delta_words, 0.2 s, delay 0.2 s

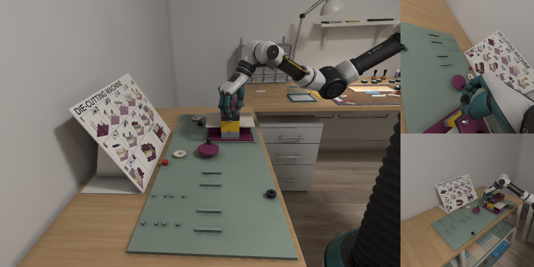R 102 311 799, -1 100 1, -85 -1 -53, 17, tips 15 31 124, 23 62 125, 6 62 125, -10 43 56, -22 42 51. Base. Camera 455, -2 44 90, 100 4 0

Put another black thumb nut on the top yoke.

R right 20 up 31 away 32 ccw 17 close 15t501521493i498491497m500488495r500499500l500500500 B500500500
